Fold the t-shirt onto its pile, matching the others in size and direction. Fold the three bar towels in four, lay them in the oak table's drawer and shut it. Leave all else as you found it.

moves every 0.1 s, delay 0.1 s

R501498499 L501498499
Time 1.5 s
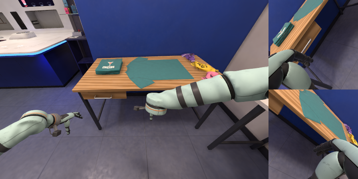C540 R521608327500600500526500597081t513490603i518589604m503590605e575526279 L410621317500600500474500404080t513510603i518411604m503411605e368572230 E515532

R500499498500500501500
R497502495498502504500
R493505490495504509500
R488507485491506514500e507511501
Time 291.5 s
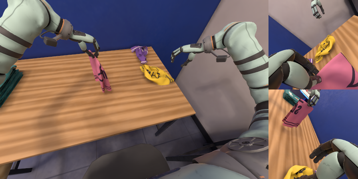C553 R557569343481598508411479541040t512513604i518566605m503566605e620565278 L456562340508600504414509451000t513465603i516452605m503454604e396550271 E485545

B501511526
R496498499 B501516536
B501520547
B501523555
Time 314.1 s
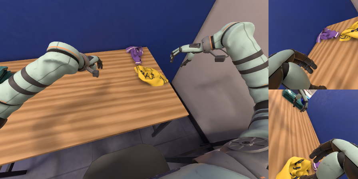C553 R554570345482598508413480544040t512513604i518566605m503566605e618565281 L457579333502598518485519403039t512486604i518434605m503435605e392567264 E485545

R472508523499510498500 L482499489502505499500
R470510525498512498500 L481499488502506499500
R469512527498513498500e472507529 L479499487502507499500t500503500i500498500m500498500
R468514529499514497500e468510529 L478499486503507499500
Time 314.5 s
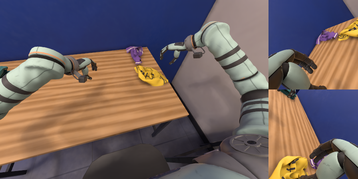C553 R543575356487599507420485559040t512513604i518566605m503566605e609566292 L450579328506598521477522405039t512486604i518434605m503435605e384568255 E485545

R466517530499515497500t500498500i500502500m500502500 L478500486503508499500
R467518531499515497500 L477500486502508499500
R468520531499515497500t500498500 L476500486502508499500
R469521529499515497500 L477500487503509499500
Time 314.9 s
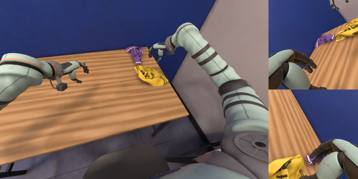C553 R529583370493600506434491575043t512512604i518567605m503567605e594568304 L440579323510596524466526410044t512489604i518433605m503433605e377569241 E485545

R470522528498514497500 L478500487503509499500
R473524528497513497500 L479500487502508499500
R476525526497513497500 L481501488502508498500
R479525523497512498500 L482501490502508498500
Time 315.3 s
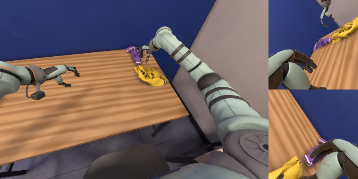C553 R517594383499600501451499587044t512511604i518568605m503568605e576569311 L431580317515595527455531416044t512489604i518433605m503433605e372568228 E485545

R481524521497511498500 L484500490502507499500
R484521518498510498500 L487500491502506500500
R488517514499508499500 L489500493501504499500
R494510507500504499500 L494499495500502499500
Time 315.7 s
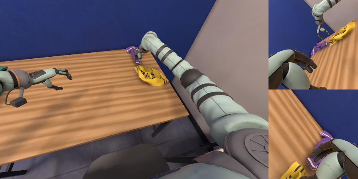C553 R509605392501600495465505594044t512511604i518568605m503568605e560568314 L424581314519594528447534422044t512489604i518433605m503433605e371568221 E485545

L499498498500501500500
L502499499
hold
hold
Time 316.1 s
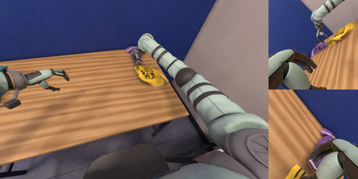C553 R508607393502600495467505594044t512511604i518568605m503568605e559568314 L423581313520594528446534423044t512489604i518433605m503433605e370568220 E485545

R500498499
hold
L502498500
hold
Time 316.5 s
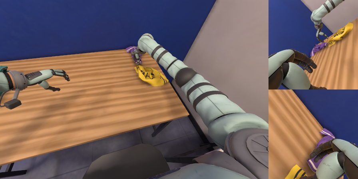C553 R508607393502600495467505594044t512511604i518568605m503568605e559568314 L423581313520594528446534423044t512489604i518433605m503433605e371568221 E485545

L502499499
hold
hold
R501503501500503500500
